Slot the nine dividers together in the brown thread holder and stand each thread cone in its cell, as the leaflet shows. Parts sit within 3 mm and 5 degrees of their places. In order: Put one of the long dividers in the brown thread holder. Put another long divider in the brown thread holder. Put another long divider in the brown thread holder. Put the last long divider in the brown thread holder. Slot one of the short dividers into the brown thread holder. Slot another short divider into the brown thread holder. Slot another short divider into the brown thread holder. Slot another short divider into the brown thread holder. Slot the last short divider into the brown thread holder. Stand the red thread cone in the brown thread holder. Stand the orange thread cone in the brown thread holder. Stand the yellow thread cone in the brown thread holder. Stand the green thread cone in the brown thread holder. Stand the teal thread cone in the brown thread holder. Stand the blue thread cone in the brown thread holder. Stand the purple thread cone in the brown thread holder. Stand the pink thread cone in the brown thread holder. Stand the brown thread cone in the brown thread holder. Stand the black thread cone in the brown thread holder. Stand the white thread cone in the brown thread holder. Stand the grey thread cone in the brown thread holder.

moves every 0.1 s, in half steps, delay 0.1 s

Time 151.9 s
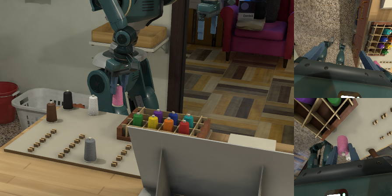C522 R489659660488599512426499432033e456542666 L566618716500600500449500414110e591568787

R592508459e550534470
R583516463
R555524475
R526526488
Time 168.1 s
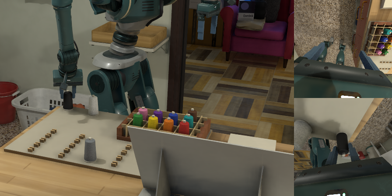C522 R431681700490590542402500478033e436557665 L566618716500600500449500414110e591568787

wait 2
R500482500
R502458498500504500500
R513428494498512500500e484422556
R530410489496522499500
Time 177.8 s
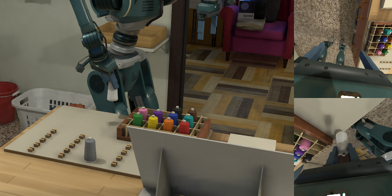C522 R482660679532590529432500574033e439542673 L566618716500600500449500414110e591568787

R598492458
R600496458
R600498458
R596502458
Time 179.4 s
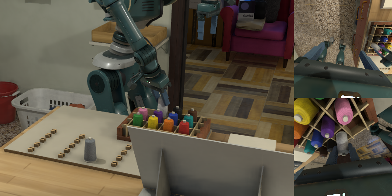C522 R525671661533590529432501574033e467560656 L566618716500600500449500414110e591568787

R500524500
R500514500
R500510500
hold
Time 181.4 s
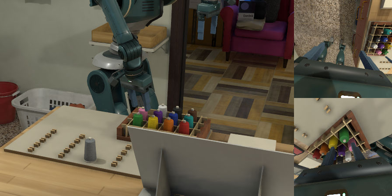C522 R501665635517598511425505566051e461550661 L566618716500600500449499414110e591568787

R422502412483492517500
R422504410483490517500
R422506412483490517500
R422506412481492515500
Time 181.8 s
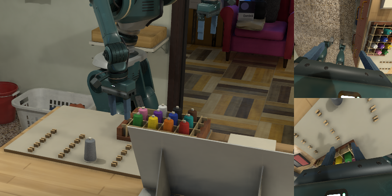C522 R484665615504600499420504560051e460553659 L566618716500600500449499414110e591568787

R422508412481492517500
R425514414483492517500
R439518431485492514500
R459522454490494510500
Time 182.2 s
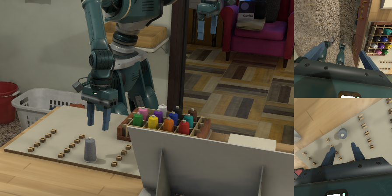C522 R468668598493599487416501555051e458561656 L566618716500600500449499414110e591568787

R480518476
R493508491
R500502498498500502500
hold
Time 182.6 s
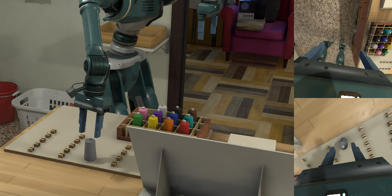C522 R465670595490598485416500554051e459564655 L566618716500600500449499414110e591568787

hold
R500510500
R500522500
R500538500
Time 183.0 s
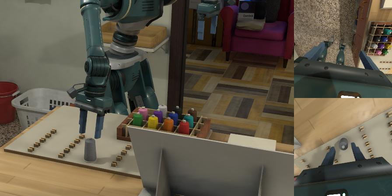C522 R465673595490598485416500554051e459565655 L566618716500600500449499414110e591568787

R502544500
R500538500
R500524500
hold
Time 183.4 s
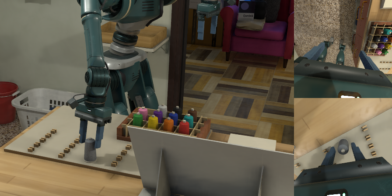C522 R465680595490598485416500554051e460571653 L566618716500600500449500414110e591568787

R500502500
hold
R500500500500500500460
R500500500500500500460
R500500500500500500460
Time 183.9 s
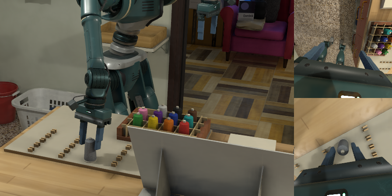C522 R465681595490598485416500554044e460572653 L566618716500600500449500414110e591568787

R500500500500500500461
hold
hold
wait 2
R500484500
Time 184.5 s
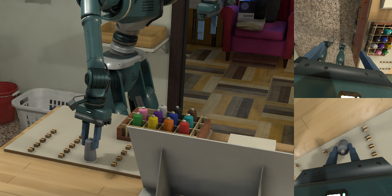C522 R465681595490598485416500554033e460572653 L566618716500600500449499414110e591568787

R502462500
R507434507
R511414516
R521408532
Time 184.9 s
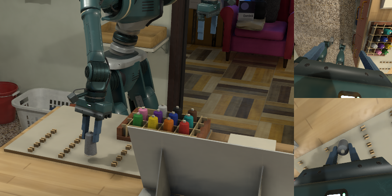C522 R466670596490598484416500554033e460560656 L566618716500600500449500414110e591568787

R532414550
R541430568
R549446579
R554464586e529436542
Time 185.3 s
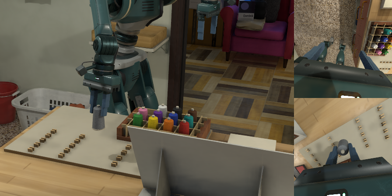C522 R474653608490598484416500554033e465542666 L566618716500600500449500414110e591568787

R558476591e518450538
R559486593e515462533
R561494594e518470527
R562498592e520476524
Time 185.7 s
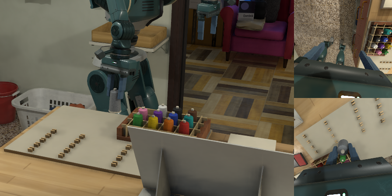C522 R486649627490598484416500554033e470532673 L566618716500600500449500414110e591568787

R562500592e517484517
R559500593e507492509
R559502593e504498501
R558510591e515508492
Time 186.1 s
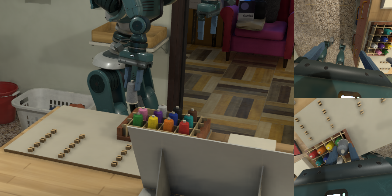C522 R500649648490598484415500553033e473530676 L566618716500600500449500414110e591568787

R554524586502500500500e529522483
R542552566e537546464
R526572541e531568447
R513564520e513566449
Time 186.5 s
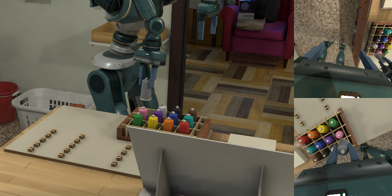C522 R510657664490598485415499553033e481539669 L566618716500600500449499414110e591568787

R505544507e498550463
R500522502e493526481
hold
hold
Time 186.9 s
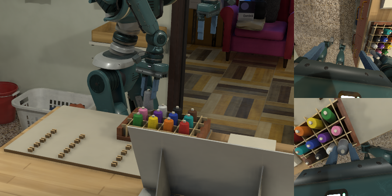C522 R511665666491598485415500553033e481546664 L566618716500600500449500414110e591568787

R500510500e494516489
R500526500e488536476
R498540498e493552472
R500548498e494556473
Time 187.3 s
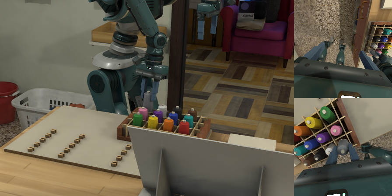C522 R511669666490598485415500553033e479552660 L566618716500600500449499414110e591568787

R500538500e495548479
R500526500e492532485
R500514500e491522490
R500510500e489518492
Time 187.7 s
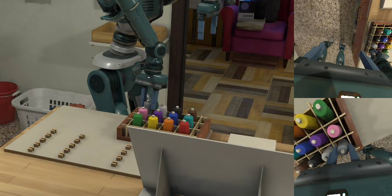C522 R511676665490598485415500553033e478560656 L566618716500600500449499414110e591568787

hold
hold
hold
R500500500500500500510
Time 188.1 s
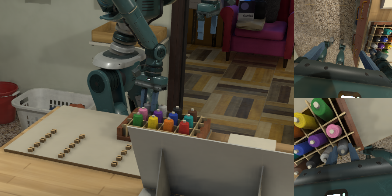C522 R511677665491598485415500553033e477562656 L566618716500600500449499414110e591568787

hold
hold
hold
R500490500
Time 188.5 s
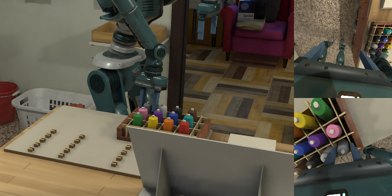C522 R511677665491598485415500553043e477562656 L566618716500600500449499414110e591568787

R500472500
R500444500
R498414502
R495400503500500500540
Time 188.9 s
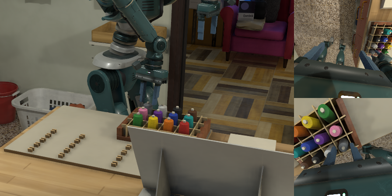C522 R511668665491598485415500553043e473557657 L566618716500600500449500414110e591568787

R489400504500500500540e435446534
R483422505500500500540
R477456506500502502540
R479484507500502502540
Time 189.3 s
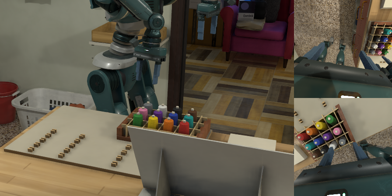C522 R508649666491598485416501554070e456546664 L566618716500600500449499414110e591568787

R489496502500500502540
hold
R500500500500500500500
hold
